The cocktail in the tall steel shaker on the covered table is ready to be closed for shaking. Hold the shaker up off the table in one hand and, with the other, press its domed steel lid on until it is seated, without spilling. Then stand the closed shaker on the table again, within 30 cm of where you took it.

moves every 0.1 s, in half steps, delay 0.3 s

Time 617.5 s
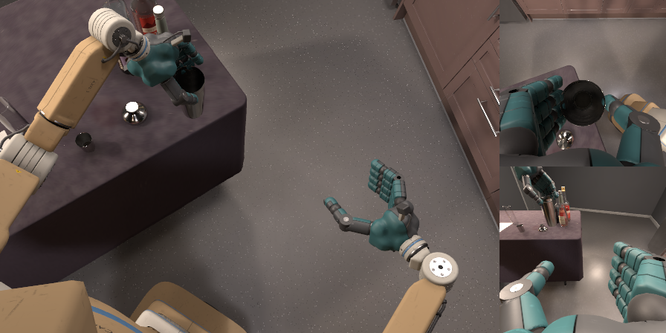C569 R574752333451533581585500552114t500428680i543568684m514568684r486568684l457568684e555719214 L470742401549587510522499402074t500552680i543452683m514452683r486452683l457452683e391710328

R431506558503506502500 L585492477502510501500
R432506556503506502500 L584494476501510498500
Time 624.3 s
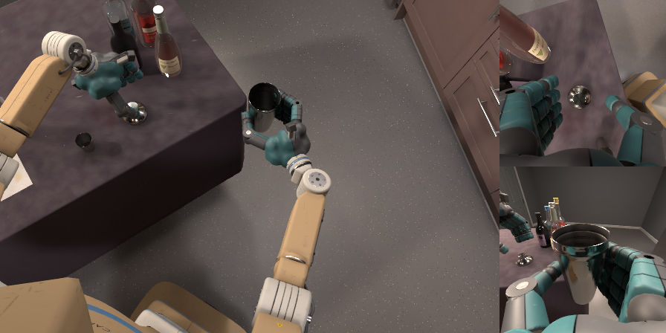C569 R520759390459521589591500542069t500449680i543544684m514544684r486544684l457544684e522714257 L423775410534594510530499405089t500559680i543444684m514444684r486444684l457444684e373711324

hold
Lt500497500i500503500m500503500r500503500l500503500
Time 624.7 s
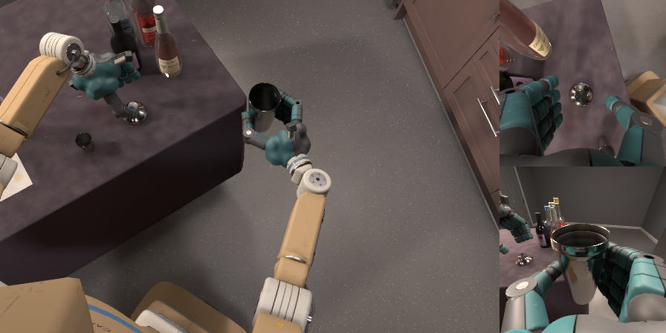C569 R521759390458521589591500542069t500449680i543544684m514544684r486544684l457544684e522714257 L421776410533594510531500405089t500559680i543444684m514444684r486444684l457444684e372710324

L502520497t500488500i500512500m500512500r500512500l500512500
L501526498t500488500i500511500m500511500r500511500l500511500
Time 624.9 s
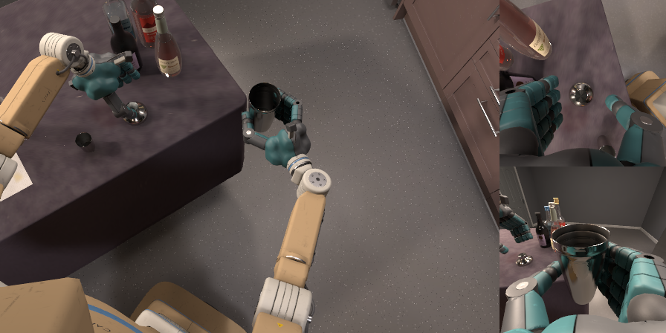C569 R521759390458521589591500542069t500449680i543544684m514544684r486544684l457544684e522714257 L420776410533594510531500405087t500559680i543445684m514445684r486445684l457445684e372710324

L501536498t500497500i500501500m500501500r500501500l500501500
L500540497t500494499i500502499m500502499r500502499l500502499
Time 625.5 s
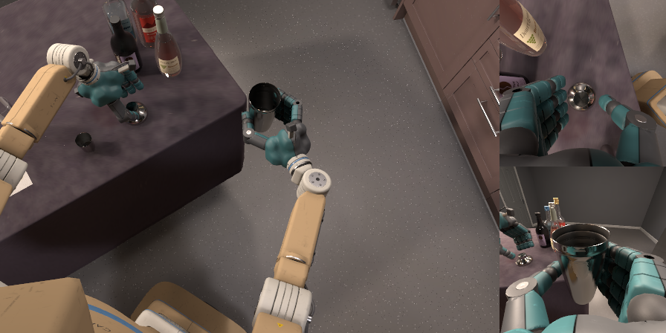C569 R521759390459521589591500542069t500449680i543544684m514544684r486544684l457544684e522714257 L421787411533594510531499405062t500546680i543458684m514458684r486458684l457458684e376712324

Lt500497500i500502500m500502500r500502500l500502500
Lt500499500i500501500m500501500r500501500l500501500
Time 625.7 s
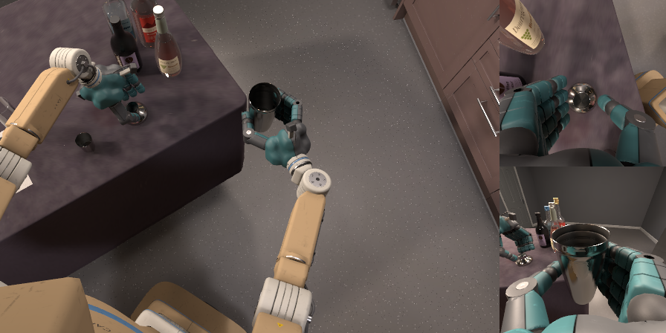C569 R521759390459521589591500542069t500449680i543544684m514544684r486544684l457544684e522714257 L421791411533594510531499405058t500544680i543460684m514460684r486460684l457460684e378712324

Lt500497500i500501500m500501500r500501500l500501500
Lt500499500
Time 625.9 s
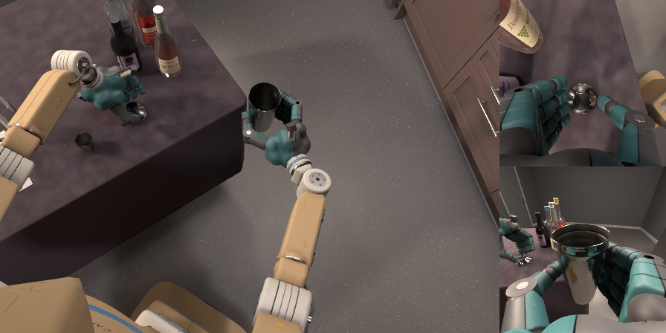C569 R521759390459521589591500542069t500449680i543544684m514544684r486544684l457544684e522714257 L421793411533594510531499405056t500543680i543461684m514461684r486461684l457461684e379712324

L500496497t500498500i500503500m500503500r500503500l500503500
L501502496t500493500i500508500m500508500r500508500l500508500
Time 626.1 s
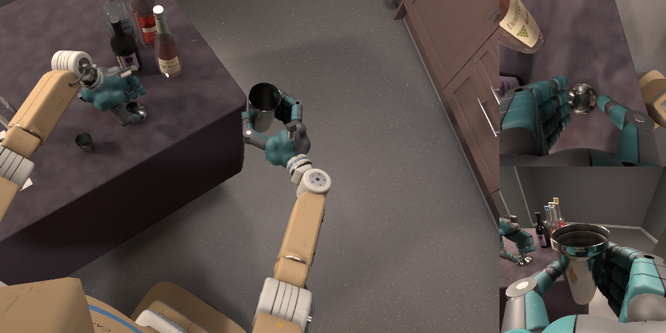C569 R521759390459521589591500542069t500449680i543544684m514544684r486544684l457544684e522714257 L421793411533594510531500405054t500542680i543462684m514462684r486462684l457462684e379713324

L502504494t500488500i500512500m500512500r500512500l500512500
L501502496t500488500i500512500m500512500r500512500l500512500
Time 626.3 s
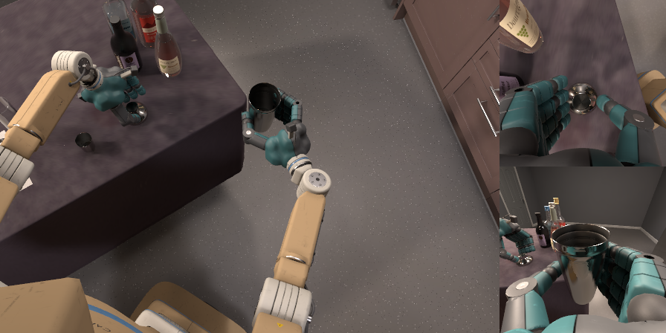C569 R521759390458521589591500542069t500449680i543544684m514544684r486544684l457544684e522714257 L421793411533594510531500405054t500541680i543462684m514462684r486462684l457462684e379713324

Lt500488500i500512500m500512500r500512500l500512500
Lt500490500i500505500m500505500r500498500l500505500
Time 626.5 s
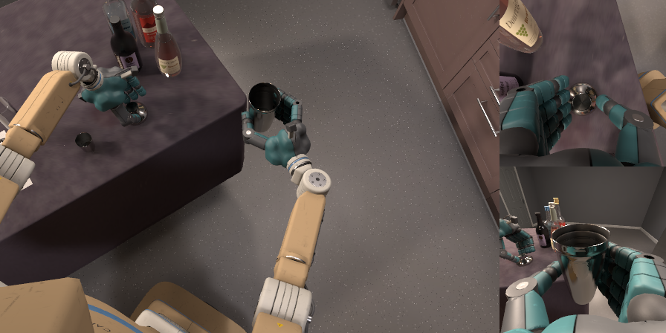C569 R521759390459521589591500542069t500449680i543544684m514544684r486544684l457544684e522714257 L421794411533594510531500405047t500539680i543466684m514466684r486466684l457466684e380712324

Lt500501500i500506500m500506500l500506500
Lt500496498i500502499m500502499r500502499l500502499
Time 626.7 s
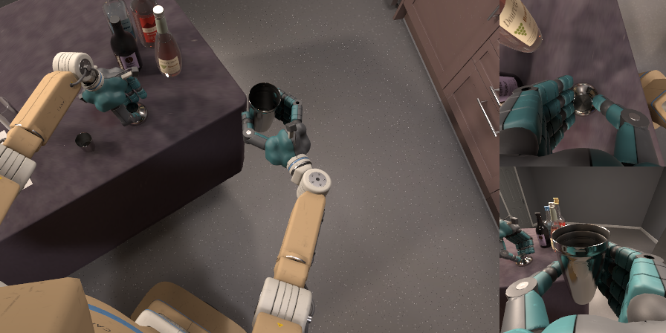C569 R521759390459521589591500542069t500449680i543544684m514544684r486544684l457544684e522714257 L421795411533594510531500405035t500533680i543472684m514472684r486472684l457472684e380712325

Lt500493498i500503499m500503499r500504499l500503499
Lt500489496i500504498m500504498r500504498l500504498
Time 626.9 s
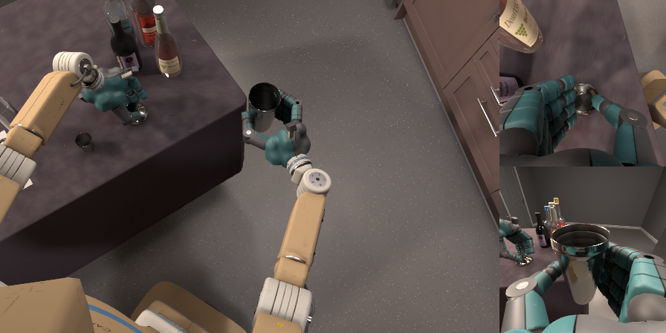C569 R521759390459521589591500542069t500449680i543544684m514544684r486544684l457544684e522714257 L421795411533594511531500405031t500532681i543475684m514475684r486475684l457475684e380712325

R497490490 L500494493t500490497
L500484493
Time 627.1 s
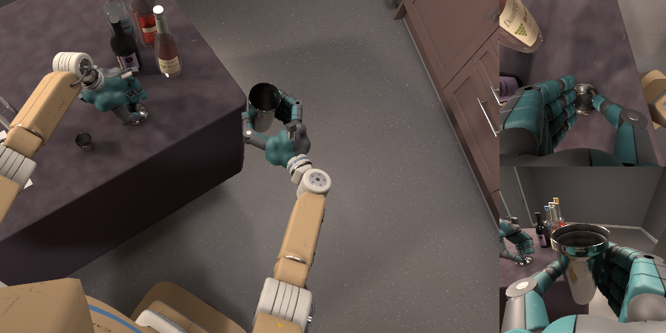C569 R521759390459521589591500542069t500449680i543544684m514544684r486544684l457544684e522714257 L421795411533594511531500405032t500533681i543475684m514475684r486475684l457475684e380712324

L499472494m500504499
L500460497
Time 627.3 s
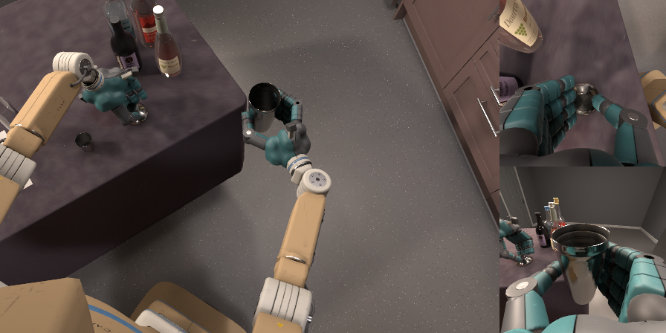C569 R521759390459521589591500542069t500449680i543544684m514544684r486544684l457544684e522714257 L421795411533594511531500405030t500532680i543475684m514475684r486475684l457475684e380712324

L501456496
L501460496
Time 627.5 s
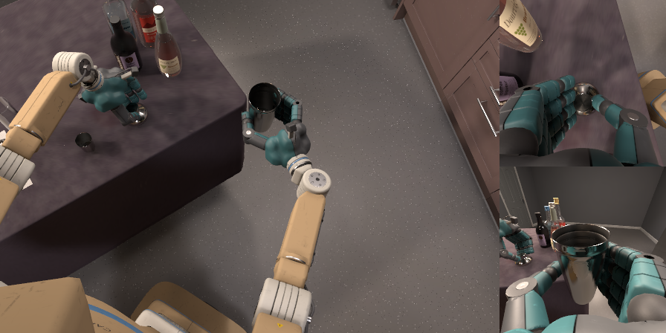C569 R520759390459521589591500542069t500449680i543544684m514544684r486544684l457544684e522714257 L421793411532594510531500405030t500531680i543475683m514475683r486475683l457475683e380713324

L501468496
L501480496
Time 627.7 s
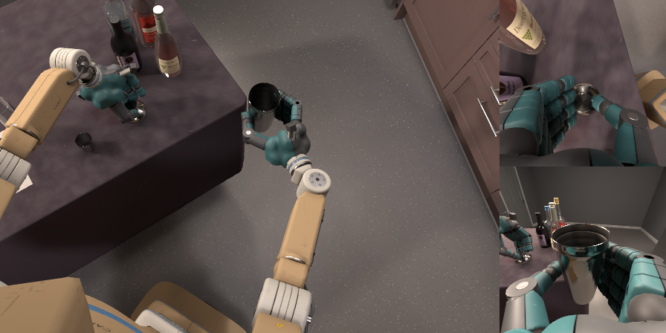C569 R520759390458521589591500542069t500449680i543544684m514544684r486544684l457544684e522714257 L421789411533594511531500405030t500531680i543475683m514475683r486475683l457475683e378713324

hold
hold
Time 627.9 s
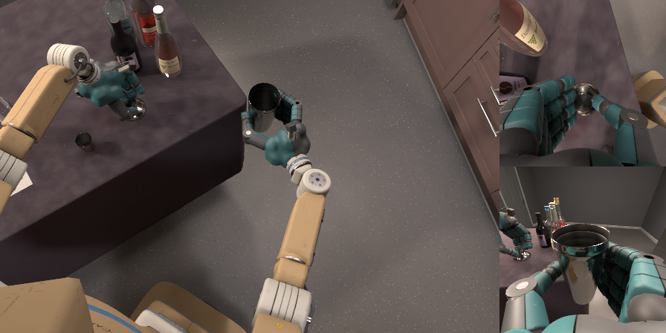C569 R520759390458521589591500542069t500449680i543544684m514544684r486544684l457544684e522714257 L421786411532594511531500405030t500531680i543475683m514475683r486475683l457475683e376712324

L514484495500502500500
L528472494
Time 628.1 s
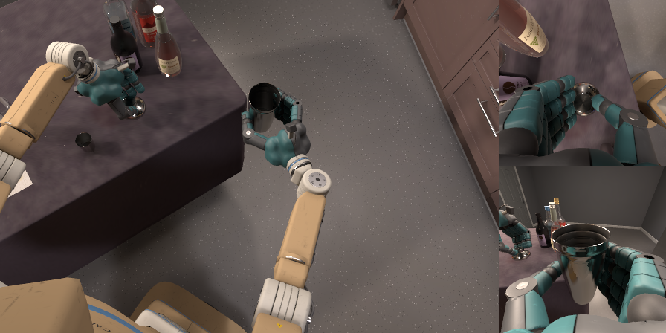C569 R520759390458521589591500542069t500449680i543544684m514544684r486544684l457544684e522714257 L421785411532594511531500405030t500531680i543475683m514475683r486475683l457475683e375712324

L544460491500504500500
L554454489500506500500
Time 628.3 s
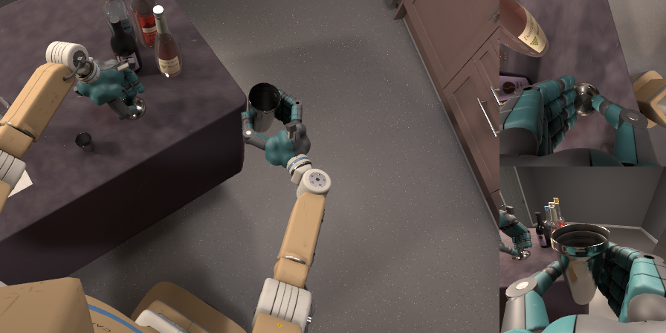C569 R520759390459521589591500542069t500449680i543544684m514544684r486544684l457544684e522714257 L421785411533594510531500405030t500531680i543475683m514475683r486475683l457475683e375712324

L568444487500508500500
L577436486500510500500
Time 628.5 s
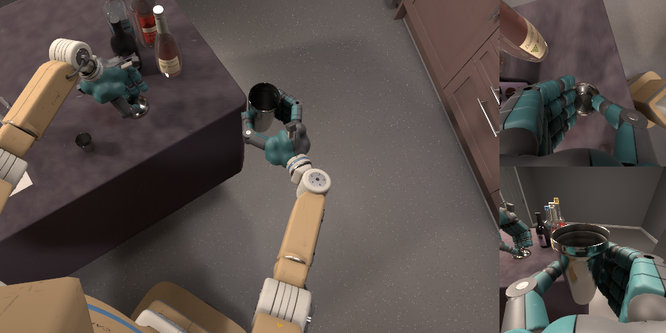C569 R520759390459521589591500542069t500449680i543544684m514544684r486544684l457544684e522714257 L425781411533594510530500405030t500531680i543475683m514475683r486475683l457475683e376712324

L582434485500510500500
L582432485500510500500
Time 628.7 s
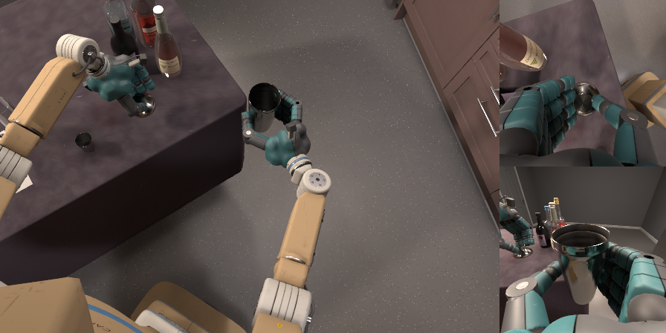C569 R521759390458521589591500542069t500449680i543544684m514544684r486544684l457544684e522714257 L431777410533594509527500404030t500531680i543475683m514475683r486475683l457475683e379712325

L582432482498510499500
L579430482500510500500
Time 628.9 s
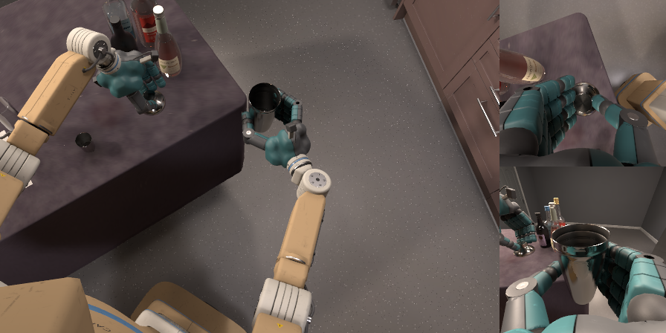C569 R521759390459521589591500542069t500449680i543544684m514544684r486544684l457544684e522714257 L440770408533594508524500403030t500531680i543475683m514475683r486475683l457475683e382712326

L577428481500510500500
L575424482500508500500
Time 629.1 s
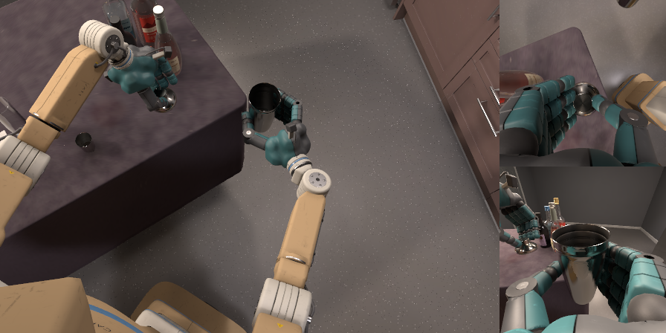C569 R521759390458521589591500542069t500449680i543544684m514544684r486544684l457544684e522714257 L449763407533594507520500402030t500531680i543475683m514475683r486475683l457475683e388711327

L572422482500506500500
L572422482498506499500
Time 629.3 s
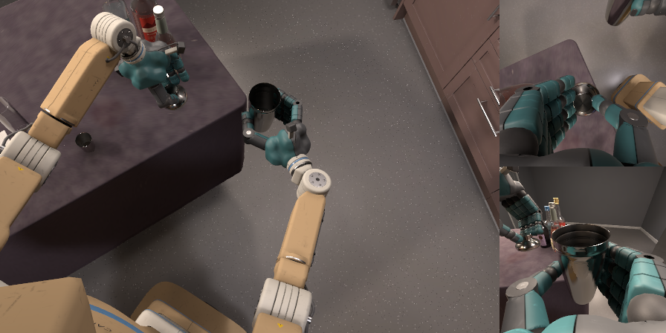C569 R521759390458521589591500542069t500449680i543544684m514544684r486544684l457544684e522715257 L457756406533594506517500401030t500531680i543475683m514475683r486475683l457475683e393709329

L572422482498506499500
L570422481500506500500
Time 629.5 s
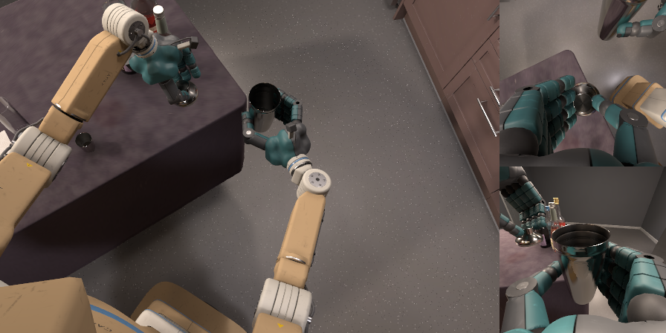C569 R521759390459521589591500542069t500449680i543544684m514544684r486544684l457544684e522715257 L465748404533594505514500401030t500531680i543475683m514475683r486475683l457475683e399707331

Ri500489498m500489498r500489497 L571424479500506500500
L574428479501506498500
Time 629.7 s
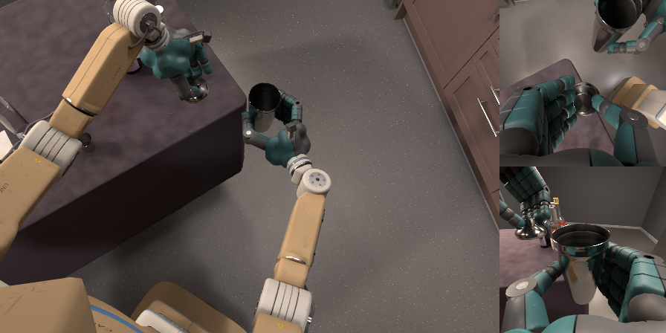C569 R521759390459521589591500542069t500449680i543544684m514544684r486544684l457544684e522715257 L473740402534594504512500401030t500531680i543475683m514475683r486475683l457475683e405704333

L581440477501506498500
L585454475500504500500
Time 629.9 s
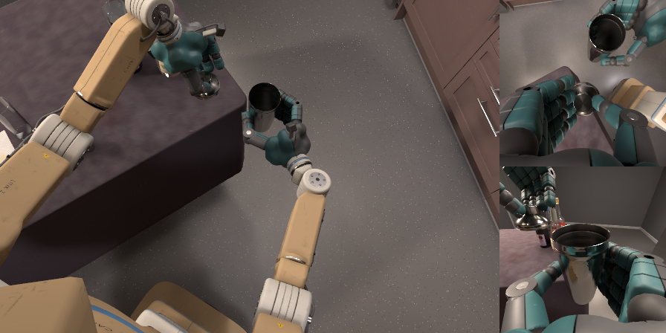C569 R521759390459521589591500542069t500449680i543544684m514544684r486544684l457544684e522715257 L481732401534594503510500400030t500531680i543475683m514475683r486475683l457475683e412701335

L588472471500504500500
L589488470501506498500
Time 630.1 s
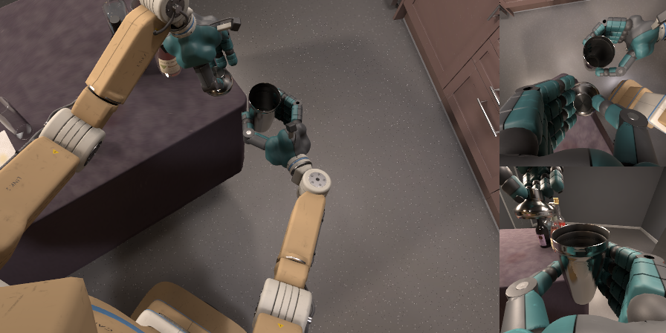C569 R521759390459521589591500542069t500449680i543544684m514544684r486544684l457544684e522715257 L489725399534594503508500400030t500531680i543475683m514475683r486475683l457475683e418697336

L580504471501506498500
L567510476
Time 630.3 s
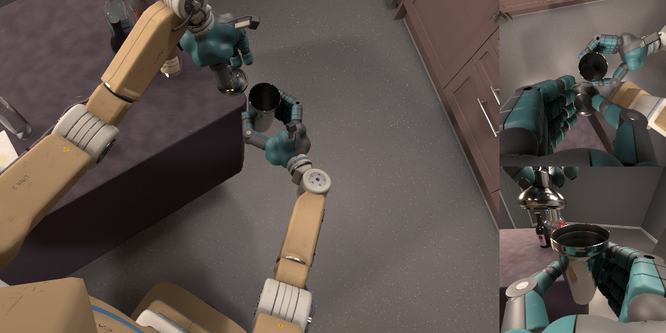C569 R521759390459521589591500542069t500449680i543544684m514544684r486544684l457544684e522715257 L499721397534594502506500400030t500531680i543475683m514475683r486475683l457475683e426692336

L547512481501502498500
L532512484501502498500
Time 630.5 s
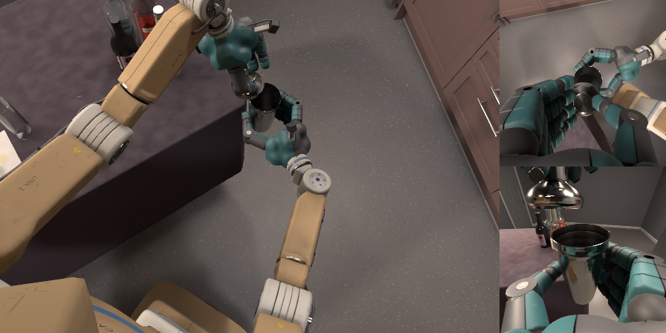C569 R521759390459521589591500542069t500449680i543544684m514544684r486544684l457544684e522715257 L509721394534594501504499400030t500531680i543475683m514475683r486475683l457475683e433689334

L516506489
hold
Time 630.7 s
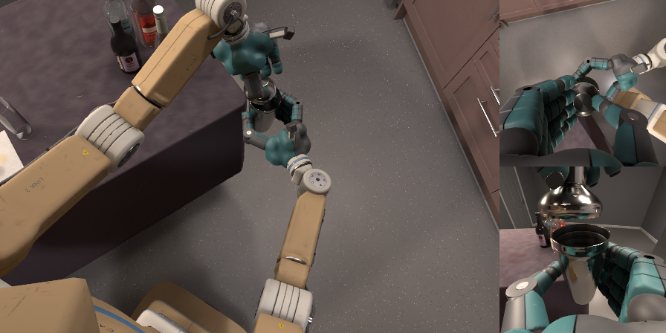C569 R521759390459521589591500542069t500449680i543544684m514544684r486544684l457544684e522715257 L516723392534594500503499400030t500531680i543475683m514475683r486475683l457475683e439687332

hold
hold
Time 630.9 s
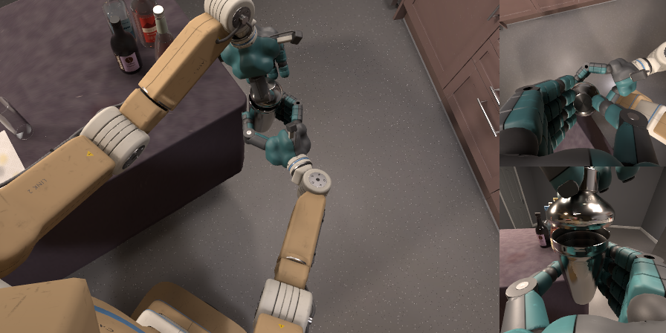C569 R521759390459521589591500542069t500449680i543544684m514544684r486544684l457544684e522715257 L519725391534594500502499400030t500531680i543475683m514475683r486475683l457475683e441686331

L495498496504500501500
L495502496507500500500
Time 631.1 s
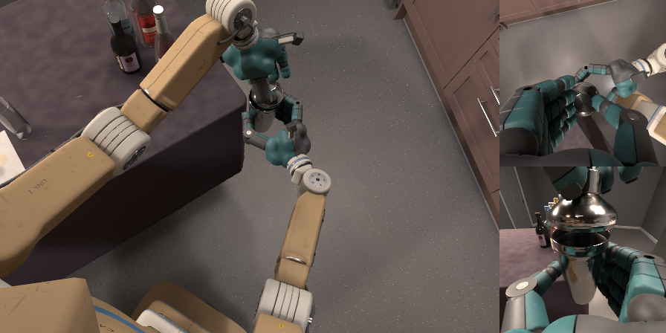C569 R521759390459521589591500542069t500449680i543544684m514544684r486544684l457544684e522715257 L519725391534594500502500400030t500531680i543475683m514475683r486475683l457475683e442687331

L495506494507500500500
L495506494506500502500
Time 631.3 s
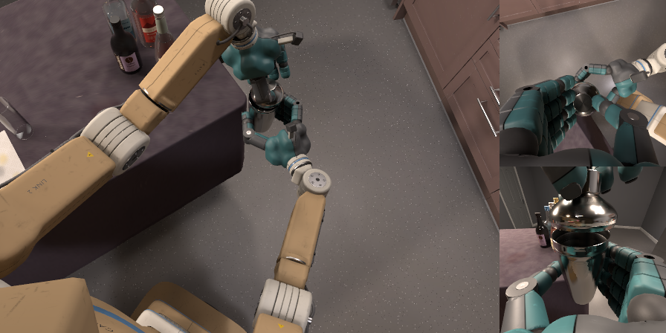C569 R521759390459521589591500542069t500449680i543544684m514544684r486544684l457544684e522715257 L519725391535594501502500400030t500531680i543475683m514475683r486475683l457475683e442687331

L496508495504500501500
L498508496
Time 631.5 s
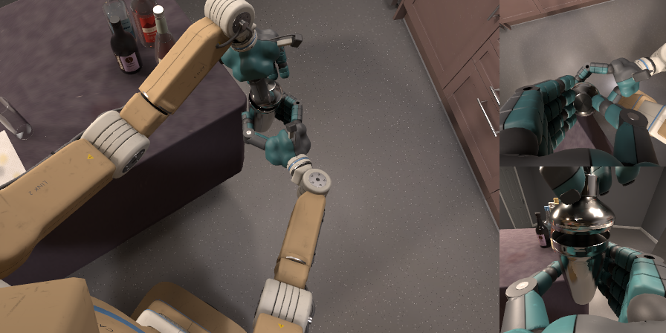C569 R521759390459521589591500542069t500449680i543544684m514544684r486544684l457544684e522715257 L519726391534594504502503400030t500531680i543475683m514475683r486475683l457475683e441688330

L498510496
L498508496
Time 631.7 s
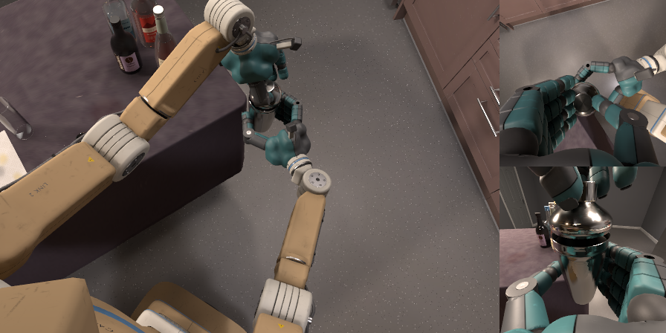C569 R521759390459521589591500542069t500449680i543544684m514544684r486544684l457544684e522715257 L518727391534594505502505400030t500531680i543475683m514475683r486475683l457475683e441690329

L499510494
L499514494
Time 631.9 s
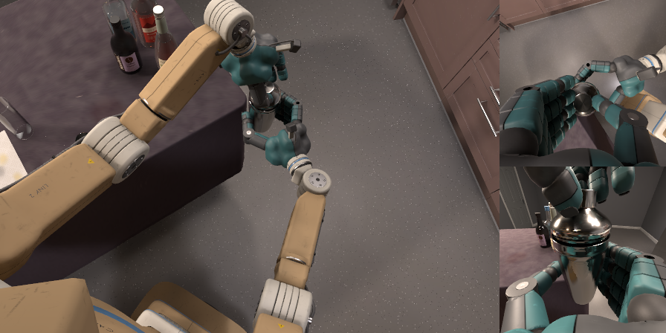C569 R521759390459521589591500542069t500449680i543544684m514544684r486544684l457544684e522715257 L518728391534594506502506400030t500531680i543475683m514475683r486475683l457475683e441692329

L499516494
L498518496
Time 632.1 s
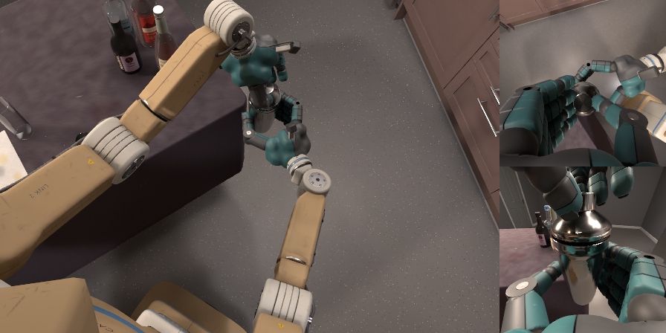C569 R521760390459521589591500542069t500449680i543544684m514544684r486544684l457544684e522715257 L518729391534594506502506400030t500531680i543475683m514475683r486475683l457475683e441692329

L498518496
L498518493499500502500
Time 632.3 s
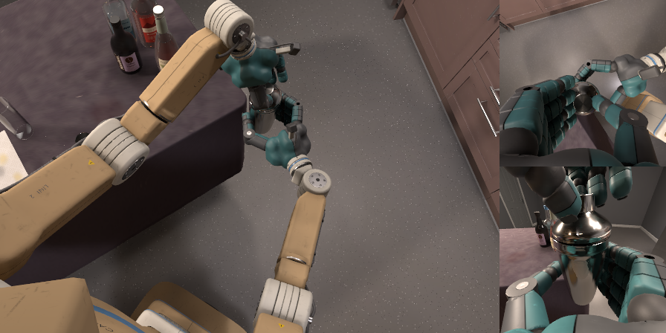C569 R521760390459521589591501542069t500449680i543544684m514545684r486544684l457544684e522715257 L518730391534594506502506400030t500531680i543475683m514475683r486475683l457475683e441692328

L498516493
Rr500489498
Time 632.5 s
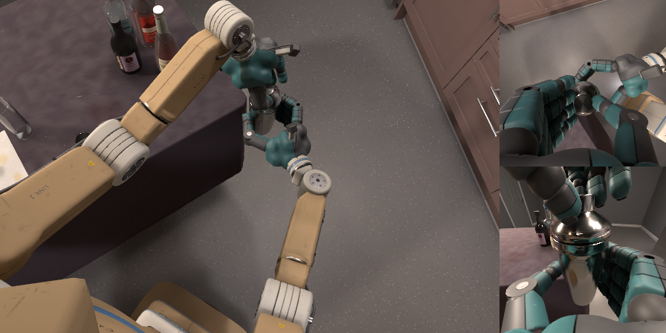C569 R521761389459522588591501542069t500449680i543545684m514545684r486544684l457544684e522715257 L518731391534594506502506400030t500531680i543476683m514476683r486476683l457476683e441693328

hold
hold
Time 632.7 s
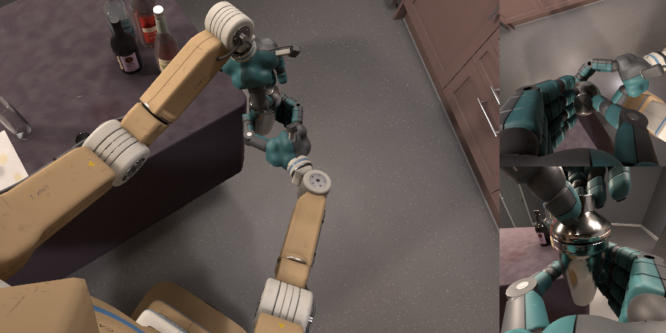C569 R521761389459522588591502542069t500449680i543545684m514545684r486544684l457544684e522714257 L518732391534594507502507400030t500531680i543476683m514476683r486476683l457476683e441693328

L496508495
L496504495499500502500
